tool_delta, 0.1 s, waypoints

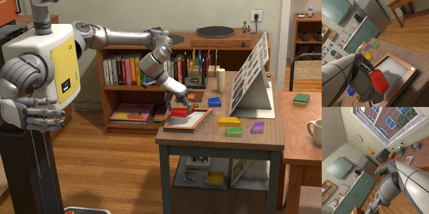R -316 484 1072, 92 10 37, 37 3 -93, 104, tips 9 -10 133, 25 112 135, 7 113 135, -11 113 131. L 39 773 1625, 10 98 18, -93 2 38, 46, tips 12 -9 134, 17 -94 135, 7 -48 68, -11 -47 60. Base. Camera 827, -2 42 91, 100 5 0

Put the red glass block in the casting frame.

R500500500500500500500 L503501503502497500484t502478498i501520499m500501500r500501500 B500499500
